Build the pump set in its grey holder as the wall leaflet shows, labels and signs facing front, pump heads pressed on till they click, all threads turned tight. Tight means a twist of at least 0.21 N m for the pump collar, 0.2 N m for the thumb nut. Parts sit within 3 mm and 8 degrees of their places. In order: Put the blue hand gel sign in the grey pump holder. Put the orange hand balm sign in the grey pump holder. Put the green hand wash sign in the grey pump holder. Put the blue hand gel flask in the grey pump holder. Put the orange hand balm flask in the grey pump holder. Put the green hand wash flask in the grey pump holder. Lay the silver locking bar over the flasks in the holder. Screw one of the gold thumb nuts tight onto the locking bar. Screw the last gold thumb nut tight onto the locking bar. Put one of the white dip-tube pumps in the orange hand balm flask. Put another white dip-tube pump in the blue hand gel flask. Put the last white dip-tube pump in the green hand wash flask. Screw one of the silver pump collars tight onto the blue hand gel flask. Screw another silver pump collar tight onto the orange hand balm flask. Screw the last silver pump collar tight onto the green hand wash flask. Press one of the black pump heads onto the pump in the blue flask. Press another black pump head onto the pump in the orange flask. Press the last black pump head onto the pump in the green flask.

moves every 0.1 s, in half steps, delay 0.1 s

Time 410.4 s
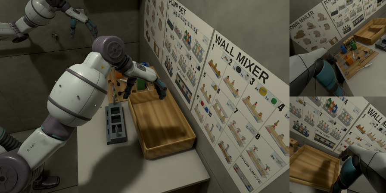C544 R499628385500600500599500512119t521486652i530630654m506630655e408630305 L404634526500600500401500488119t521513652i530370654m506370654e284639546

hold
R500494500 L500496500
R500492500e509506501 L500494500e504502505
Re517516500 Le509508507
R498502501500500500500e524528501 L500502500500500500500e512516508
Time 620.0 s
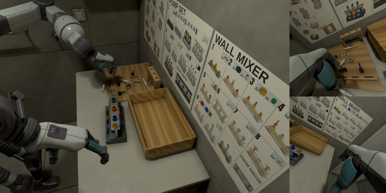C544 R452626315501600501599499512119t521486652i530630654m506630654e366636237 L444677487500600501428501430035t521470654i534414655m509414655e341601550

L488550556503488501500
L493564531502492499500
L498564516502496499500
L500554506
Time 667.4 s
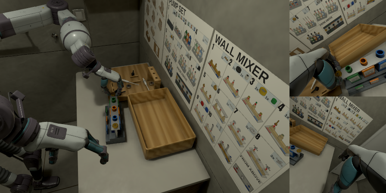C544 R452626315501600501599499512119t521486652i530630654m506630654e366636237 L458672434499600498405498467023t522462653i533418655m509420655e376599527

L501500497505382502500t499496500e585502401
L501498497507410501500t500495500i500505500e565484420
L499498498507456501500t501498499i500501499m500503499
Lt501494498i500502499m499506498
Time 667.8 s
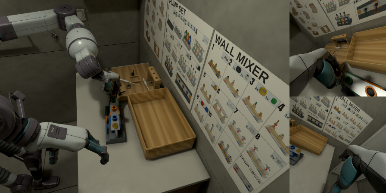C544 R452626314501600501599499512119t521486652i530630654m506630654e366636237 L458672433500600499456499410021t520461654i534421655m509420655e392599509

Lt501494498i500503499
Lt501492498i499504499m499506498
L501498502500498500500
L501498502500508500500t500491498i499505499
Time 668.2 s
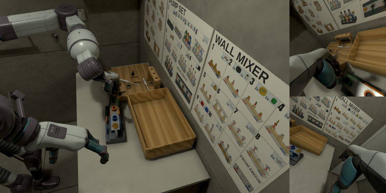C544 R452626315501600501599499512119t521486652i530630654m506630654e366636237 L458672433500600500458500409019t521461653i534421655m509422655e393599508

L499498503500548500500t500492498i499504499e472480537
L497498503499590498500m500503499
L497496503497612499500e426474588
L498498505497616497500t500491498m501504499
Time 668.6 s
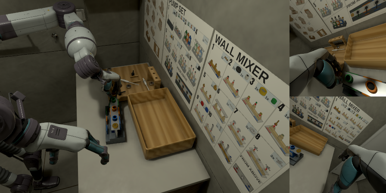C544 R452626314501600501599499512119t521486652i530630654m506630654e366636237 L458672433499600501425500434018t521461653i533421655m508422655e384595519

L500498504497612497500t500490497i499505498m500505498e413488585
L499496503495606498500t500489497m500505498
L501496502495594498500e436486554
L501496502495584498500t499490497e454476536
